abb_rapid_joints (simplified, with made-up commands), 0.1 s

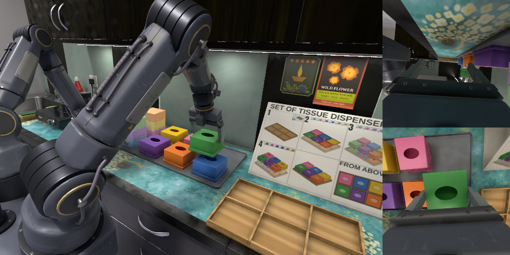R joints 7 33 15 90 -40 48 24, 573 -216 145, 30 1 -95, 4 -100 0, 100. L joints 12 39 -9 117 56 58 25, 383 105 71, 1 -88 -47, 100 2 0, 110. Torso joints 524. Base. Camera -81 -565 462, 78 51 -36, 55 -83 3
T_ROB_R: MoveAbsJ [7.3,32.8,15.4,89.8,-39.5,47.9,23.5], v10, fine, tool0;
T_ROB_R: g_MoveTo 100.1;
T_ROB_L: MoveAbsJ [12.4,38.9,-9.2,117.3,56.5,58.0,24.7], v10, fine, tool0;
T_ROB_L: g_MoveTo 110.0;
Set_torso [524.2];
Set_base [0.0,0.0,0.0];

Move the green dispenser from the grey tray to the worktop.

T_ROB_R: MoveAbsJ [4.2,27.0,14.2,101.5,-40.9,44.1,30.6], v500, fine, tool0;
T_ROB_R: g_MoveTo 86.0;
Set_base [0.1,0.0,0.0];
